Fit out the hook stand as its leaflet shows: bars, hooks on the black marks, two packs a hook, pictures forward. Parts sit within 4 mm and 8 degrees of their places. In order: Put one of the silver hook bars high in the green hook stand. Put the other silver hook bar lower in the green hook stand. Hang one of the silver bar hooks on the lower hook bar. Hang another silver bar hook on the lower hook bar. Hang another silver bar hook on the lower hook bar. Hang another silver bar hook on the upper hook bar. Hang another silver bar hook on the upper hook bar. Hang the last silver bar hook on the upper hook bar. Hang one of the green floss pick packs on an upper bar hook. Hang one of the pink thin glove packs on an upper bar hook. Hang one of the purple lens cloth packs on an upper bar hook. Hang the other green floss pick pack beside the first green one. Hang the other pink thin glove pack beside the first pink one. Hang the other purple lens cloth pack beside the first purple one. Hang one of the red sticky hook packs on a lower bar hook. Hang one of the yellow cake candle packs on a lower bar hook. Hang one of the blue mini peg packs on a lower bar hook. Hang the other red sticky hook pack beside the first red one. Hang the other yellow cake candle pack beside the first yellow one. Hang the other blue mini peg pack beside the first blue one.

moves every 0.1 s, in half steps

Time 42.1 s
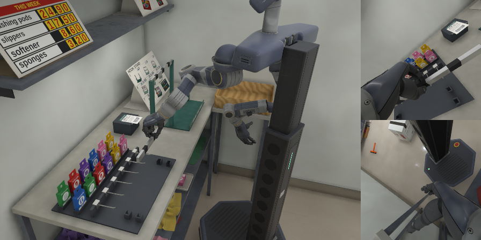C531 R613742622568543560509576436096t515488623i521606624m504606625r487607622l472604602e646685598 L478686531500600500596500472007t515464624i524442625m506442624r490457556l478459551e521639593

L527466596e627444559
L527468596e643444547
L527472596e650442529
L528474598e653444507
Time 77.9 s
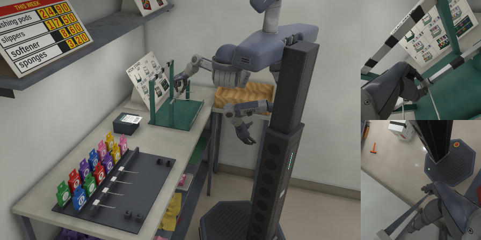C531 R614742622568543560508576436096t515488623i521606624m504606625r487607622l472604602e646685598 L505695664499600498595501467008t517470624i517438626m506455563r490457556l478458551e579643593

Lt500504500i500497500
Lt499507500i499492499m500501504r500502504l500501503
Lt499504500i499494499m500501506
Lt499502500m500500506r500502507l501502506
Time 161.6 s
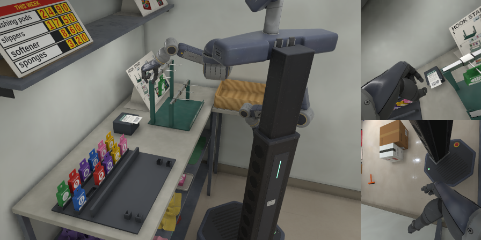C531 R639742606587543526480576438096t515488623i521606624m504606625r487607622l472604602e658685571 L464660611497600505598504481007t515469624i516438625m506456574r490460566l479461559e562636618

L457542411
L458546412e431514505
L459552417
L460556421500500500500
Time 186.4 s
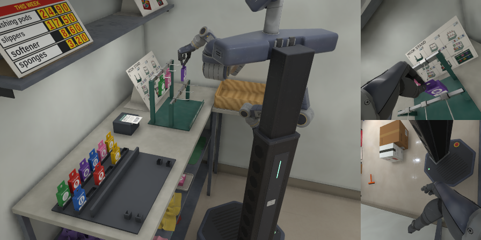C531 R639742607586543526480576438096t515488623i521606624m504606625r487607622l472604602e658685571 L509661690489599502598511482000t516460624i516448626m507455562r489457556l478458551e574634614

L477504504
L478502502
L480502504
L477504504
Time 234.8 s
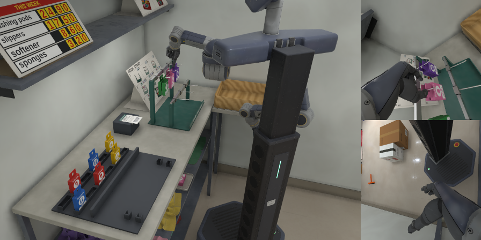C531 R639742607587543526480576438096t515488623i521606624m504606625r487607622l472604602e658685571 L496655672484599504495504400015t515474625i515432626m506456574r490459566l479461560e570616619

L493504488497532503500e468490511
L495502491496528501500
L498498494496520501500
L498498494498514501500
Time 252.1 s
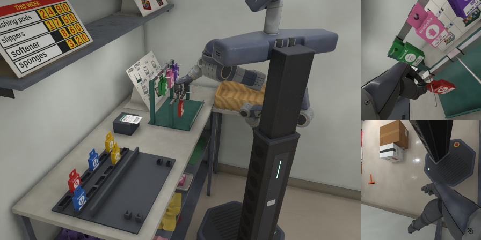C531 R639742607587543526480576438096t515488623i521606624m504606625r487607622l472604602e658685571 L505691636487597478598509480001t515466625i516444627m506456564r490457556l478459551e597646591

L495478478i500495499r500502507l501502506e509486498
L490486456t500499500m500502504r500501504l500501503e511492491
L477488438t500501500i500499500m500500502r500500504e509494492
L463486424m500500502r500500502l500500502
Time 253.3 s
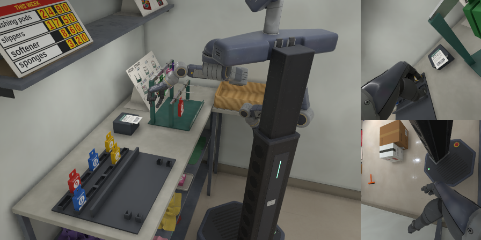C531 R639742607587543526480576438096t515488623i521606624m504606625r487607622l472604602e658685571 L472684595487597478598508480007t515469624i516438626m506457574r490460566l479461560e580647606

L432508424507502499500
L432510421508500501500
L433512420508500501500
L436514420510500499500e384532498
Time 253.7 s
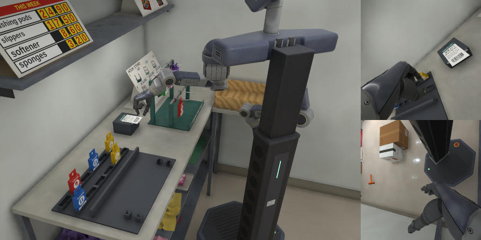C531 R638742606587543526480576438096t515488623i521606624m504606625r487607622l472604602e658685571 L455687576488598484598509480007t515469624i516438626m506457574r490460566l479461560e556656610

L439516418511500501500e385526490
L441518417511500501500e386524478
L444518417511500501500e388520466
L447520414511500501500e393516459
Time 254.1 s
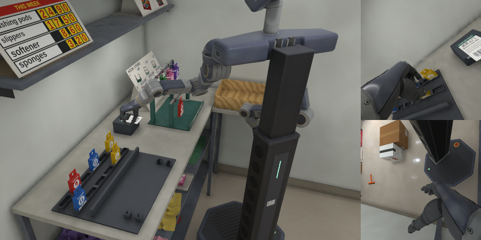C531 R638742606587543526480576438096t515488623i521606624m504606625r487607622l472604602e658685571 L442691558488599493597510480007t515469624i516438626m506457574r490460566l479461560e529661605

L448524413511500501500e397510451
L451524413510498499500e404504444
L459524420510498499500e420500444
L465522430508500501500e434500449
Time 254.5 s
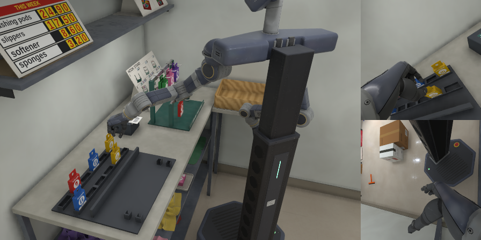C531 R638742606587543526480576438096t515488623i521606624m504606625r487607622l472604602e658685571 L431697540489599501598511481007t515469624i516438626m506457574r490460566l479461560e508662593

L475518445506500501500e453500459
L485512463e473500473
L493506482501498502500
hold
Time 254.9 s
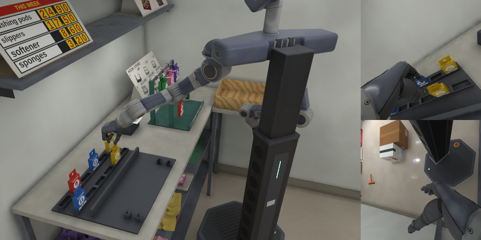C531 R638742606587543526480576438096t515488623i521606624m504606625r487607622l472604602e658685571 L427700534489599503598511482007t515469624i516438626m506457574r490460566l479461560e500662586

hold
hold
hold
L504498499
L507498499
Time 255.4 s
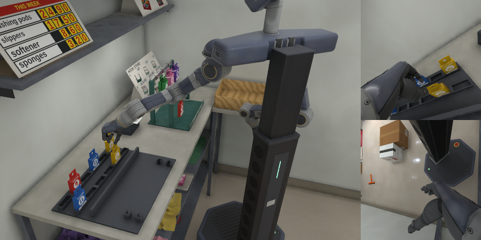C531 R638742606587543526480576438096t515488623i521606624m504606625r487607622l472604602e658685571 L428700534489599503598512482007t515469624i516438626m506457574r490460566l479461560e501662586

hold
hold
hold
L502512499
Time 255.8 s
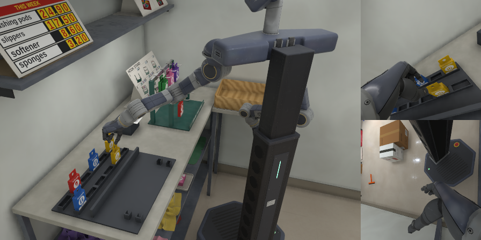C531 R638742606587543526480576438096t515488623i521606624m504606625r487607622l472604602e658685571 L428700534489599503598512482007t515469624i516438626m506457574r490460566l479461560e501662587

L503524497
L504530499
L504528499
L502516499
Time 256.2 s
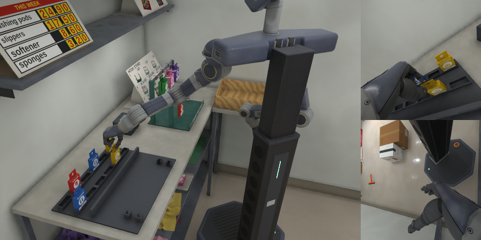C531 R638742606587543526480576438096t515488623i521606624m504606625r487607622l472604602e658685571 L428707534489599503598511482007t515469624i516438626m506457574r490460566l479461560e503665586

L502502499
hold
Lt500496500i500505500
hold
Lt499495500i500506500
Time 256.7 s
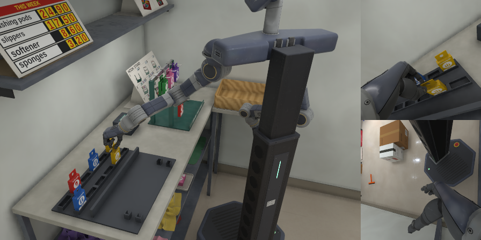C531 R638742606587543526480576438096t515488623i521606624m504606625r487607622l472604602e658685571 L428707534489599503598512482001t515466624i516442626m506457574r490460566l479461560e503665586

Lt500496500i501506500
Lt500496500i501506500
Lt500496500i501505499
Lt500496500
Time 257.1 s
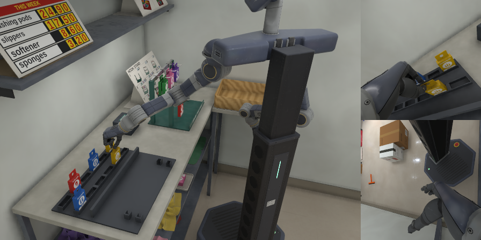C531 R638742606587543526480576438096t515488623i521606624m504606625r487607622l472604602e658685571 L428707534489599503598512482000t515462625i517447626m506457574r490460566l479461560e503665586

Lt500499499i500503499
Lt500495498i501507498m500500499r500500499l500500499
Lt501492497i502511497m500500497r500500497l500500497
hold
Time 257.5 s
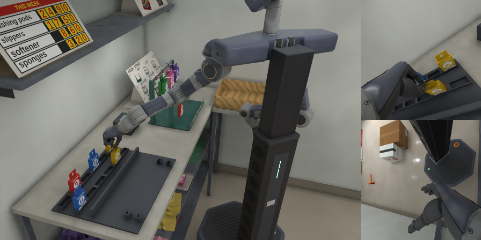C531 R638742606587543526480576438096t515488623i521606624m504606625r487607622l472604602e658685571 L428707534489599503598512482000t515462624i517449625m506457572r490460564l479461558e503665586

L504496499t501491497m500500497r500500497l501500497
L504480499t501491497i501507497m500500497r500500497l501499498
L503460500m500500497l501499498e487484506
L503438500m500500497r500500497l500500498e479474509
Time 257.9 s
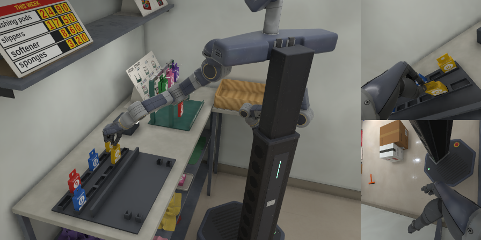C531 R638742606587543526480576438096t515488623i521606624m504606625r487607622l472604602e658685571 L428701534489599503598512482000t515463624i518451625m506456568r490460561l479460555e502664586

L505420506e479472509
L514410520i500505498m500500497r500499497l500500498e488472520
L525408536e500472531
L540418555m500500497l500499498e520478543
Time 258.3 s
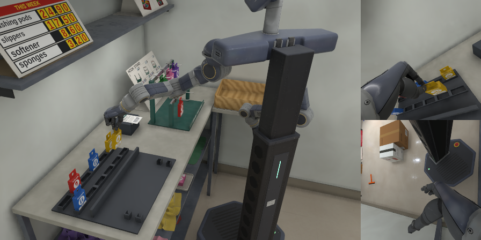C531 R638742606587543526481576438096t515488623i521606624m504606625r487607622l472604602e658685571 L432682540488599503598512482000t515463624i517451625m506456565r491459558l479460553e500657591

L552432569m500499498r499499498e541486552
L558446576e558492554
L564456577e571496550
L567464577t502489497m500499499r500498499l500499499e581498547
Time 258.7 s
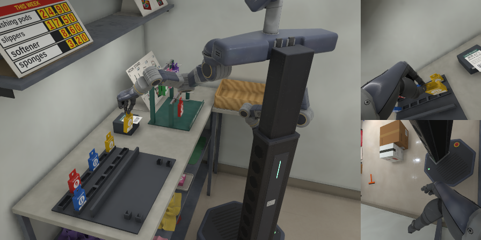C531 R638742606587543526481576438096t515488623i521606624m504606625r487607622l472604602e658685571 L443671555488599502598512482000t515463624i517451625m506456563r490459556l479459552e512655602

L570468577e590500542
L572470578e601502533
L574474576e610502526
L576476575e615504513
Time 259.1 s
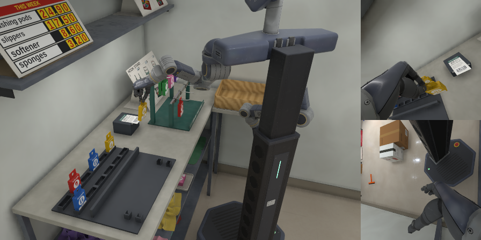C531 R638742606587543526480576438096t515488623i521606624m504606625r487607622l472604602e658685571 L461664574488599503598512482000t515463625i517451625m506455563r490457556l478458551e535656610

L577476574e618506501
L577478574e622506487
L577480574e619506474
L577482574e612508459
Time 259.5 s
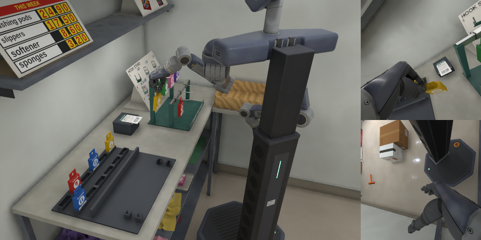C531 R638742606587543526480576438096t515488623i521606624m504606625r487607622l472604602e658685571 L478659591488599503598512483000t515463625i517451625m506455563r490457556l478458551e562657607

L577484571i500504499e598510449
L579484572e584508445
L579486572e572506445
L580490571e559506449
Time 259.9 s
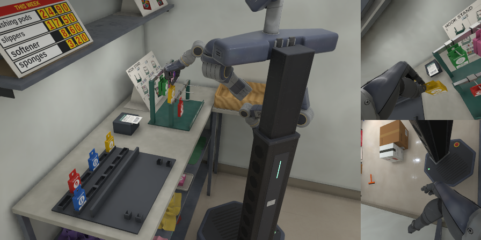C531 R639742606587543526480576438096t515488623i521606624m504606625r487607622l472604602e658685571 L496656608488599502598512482000t515462624i517449625m506455563r490457556l478458551e582660594

L580492571e547504453
L580494571
L577498571
L577504571
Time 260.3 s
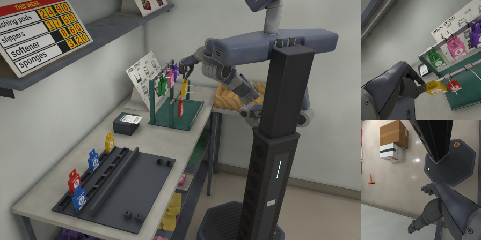C531 R639742606587543526480576438096t515488623i521606624m504606625r487607622l472604602e658685571 L513656624488599502598512482000t515462624i517449625m506455563r490457556l478458551e590661585

L577508571
L576516572e518492485
L570528572e514494488
L560546569e504504492
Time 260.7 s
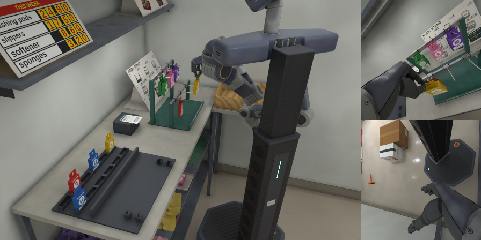C531 R639742607586543526480576438096t515488623i521606624m504606625r487607622l472604602e658685571 L530661641488599502598512482000t515462624i517449625m506455563r490457556l478458551e593660581

L547562565e496510493
L525578558e486518493
L506590545e478524492
L489590530e477528491
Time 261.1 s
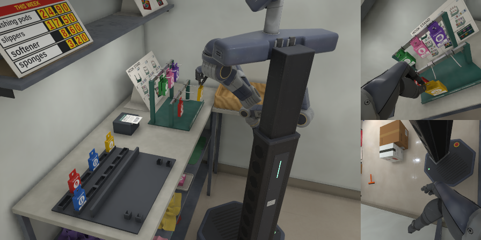C531 R639742607586543526480576438096t515488623i521606624m504606625r487607622l472604602e658685571 L535677652488599502598512483000t515462624i517449625m506455563r490457556l478458551e591664580

L478582521e477526491
L478562511e479522494
L483542504e485516494
L490520501e493508495
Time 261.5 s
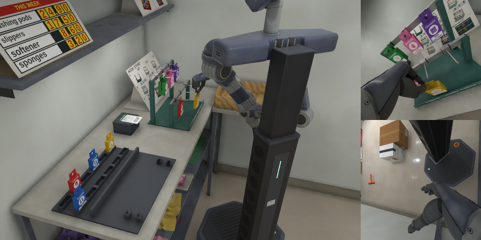C531 R639742607586543526480576438096t515488623i521606624m504606625r487607622l472604602e658685571 L530692656489599502598511483000t515462624i517449625m506455563r490457556l478458551e586668578

hold
hold
hold
hold
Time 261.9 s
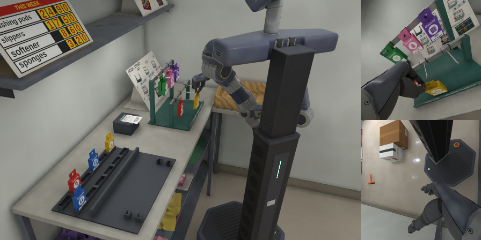C531 R639742606586543526480576438096t515488623i521606624m504606625r487607622l472604602e658685571 L530692656489599502598511482000t515462624i517449625m506455563r490457556l478458551e586669578

L497500497
hold
L497498497
hold
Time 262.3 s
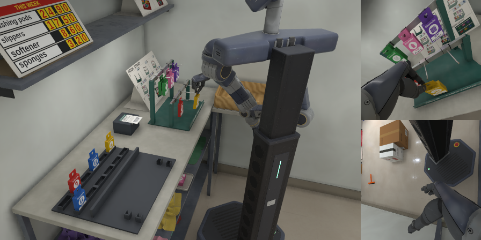C531 R639742607586543526480576438096t515488623i521606624m504606625r487607622l472604602e658685571 L530692656489599502598511482000t515462624i517449625m506455563r490457556l478458551e586669578

hold
hold
L492500499502498496500
L484500500502496493500
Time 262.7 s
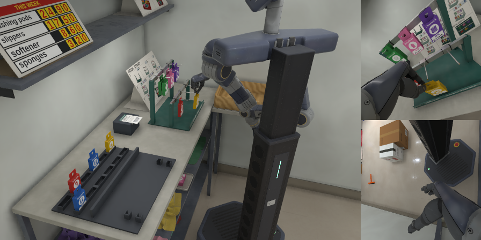C531 R639742606586543526480576438096t515488623i521606624m504606625r487607622l472604602e658685571 L529692656491600503598510484000t515462624i517449625m506455563r490457556l478458551e586668579

L484500500502496493500
L487500500503498495500
L486500502
L483500501
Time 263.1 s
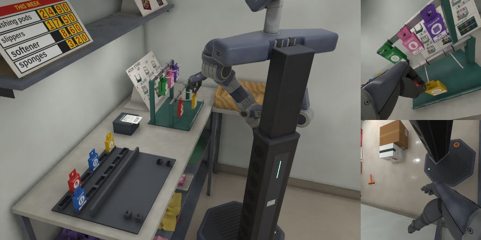C531 R639742607586543526480576438096t515488623i521606624m504606625r487607622l472604602e658685571 L526693657494600504599507485000t515462624i517449625m506455563r490457556l478458551e585668581

L480504504
L477508506
L470506507
L462500508
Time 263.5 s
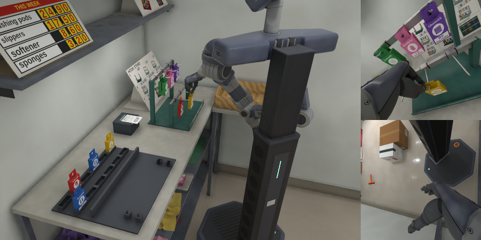C531 R639742607586543526480576438096t515488623i521606624m504606625r487607622l472604602e658685571 L520694658494600504599507485000t515462624i517449625m506455563r490457556l478458551e583668584

L461498509
L462500508
L471502506502502499500
L484504503
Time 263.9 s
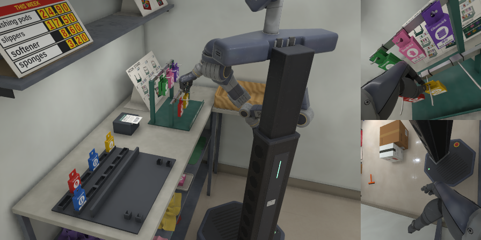C531 R638742607587543526480576438096t515488623i521606624m504606625r487607622l472604602e658685571 L513694661495600504599506484000t515462624i517449625m506455563r490457556l478458551e580667588

L494504499500502500500
L497500497
hold
hold
Lt502492497i501505498
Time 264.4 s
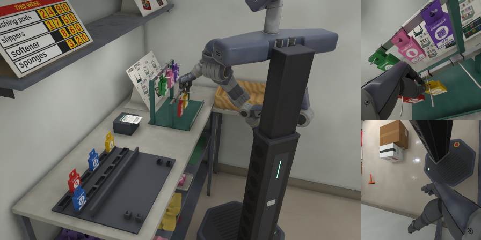C531 R639742606586543526480576438096t515488623i521606624m504606625r487607622l472604602e658685571 L512695661495600504598506483000t515462624i517449625m506455563r490457556l478458551e579667588

Lt500497499i500502499
Lt500501500i500499500
L499494498t500502500i499497501
L499490498t500502500i499495501
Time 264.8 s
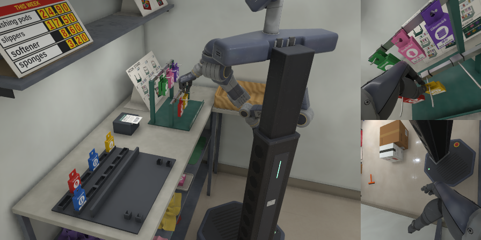C531 R639742606587543526480576438096t515488623i521606624m504606625r487607622l472604602e658685571 L512694661494600504598506483000t515465625i517450625m506455563r490457556l478458551e579667588

L500486497t500503500i499494501
L500478497t501506500i499490500m500501505r500502504l500502504e509486511
L502470493t501503500m500502507l500501503
L505472478t500500499i499493499m500501508r500502507l501502506
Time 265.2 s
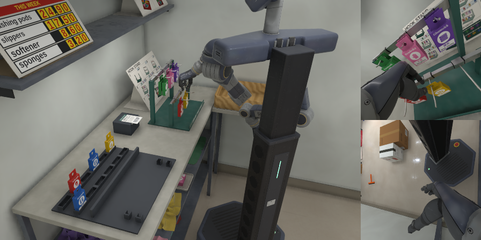C531 R639742607587543526480576438096t515488623i521606624m504606625r487607622l472604602e658685571 L512690660495600504598506484005t515469625i516442626m506456567r490459559l478460553e581665590

L507476455m500502504r500500504l500500503
L504478429t499500500i500498500m500501503r500500503l500500503
L497476412497500500500t500501500i500498500m500500502r500500502l500500502
L486478402496500501500m500500502r500500502
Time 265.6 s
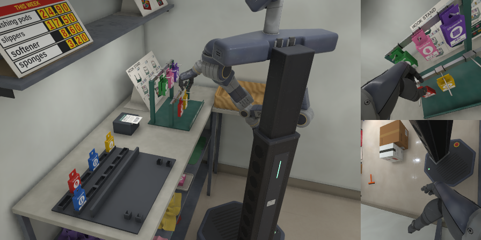C531 R639742606587543526480576438096t515488623i521606624m504606625r487607622l472604602e658685571 L513684646494600504598506483005t515468624i516439625m507457572r490459563l478460557e583669582

L476480400496500501500m500499502r500500502e499524459
L465482402494500502500r500500502l501500501e493520467
L456486404493500504500e485522473
L447490409491500505500r500501501e478522480
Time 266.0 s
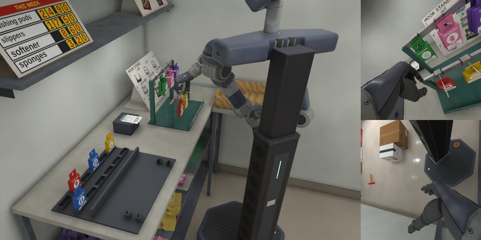C531 R639742606587543526480576438096t515488623i521606624m504606625r487607622l472604602e658685571 L505681625492600500598508483006t515469624i516438625m507456574r490459566l479460559e581674573

L441494411490500503500l500501501
L438496413491500502500
L435498416493500504500
L434500417494500505500
